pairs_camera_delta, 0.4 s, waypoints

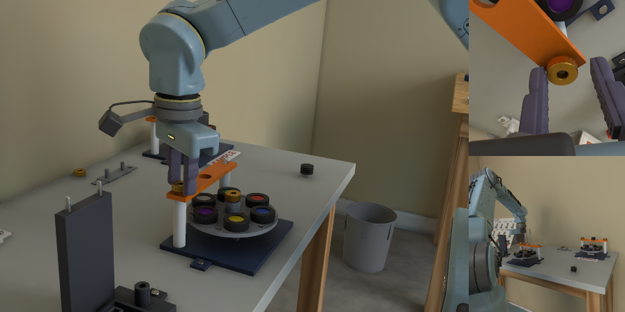R -84 30 691, -6 94 33, 58 30 -76, 34. Base. Camera 367, 5 -95 -32

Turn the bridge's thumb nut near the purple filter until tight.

position x=-8 y=+3 z=-9 rotation rx=+3.2 ry=-50.0 rz=-17.2 | base forward=+0 left=+0 turn_left=+0.0
